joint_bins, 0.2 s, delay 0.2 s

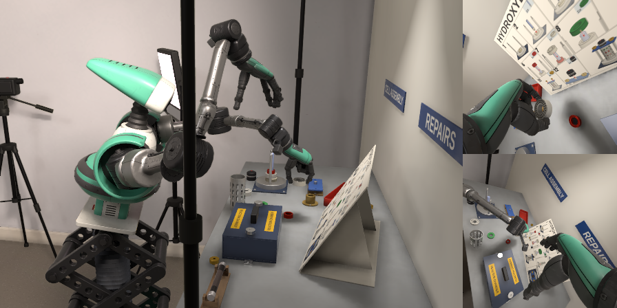R joints 126 51 -48 90 -85 115 -159, 435 -245 423, 0 -1 -100, 91 42 0, 96, tips 15 -12 123, 21 106 124, 4 106 125, -13 107 122, -28 104 102. L joints 113 0 -88 67 59 -88 54, 617 -78 136, 4 26 -96, -99 12 -1, 25, tips 15 -20 124, 16 -74 125, 6 -45 65, -10 -42 57, -22 -41 52. Torso joints 173. Base. Camera 253 -1455 629, 9 96 -28, 100 -9 1

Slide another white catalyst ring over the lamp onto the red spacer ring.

128 128 128 128 128 128 128 255 128 128 128 128 128 128 128 128 128 128 128 128 128 128 128 129 149 130 166 133 105 158 25 128 128 128 128 128 128 128 128 128 128 128 128 128 128 128 128 128 128 128
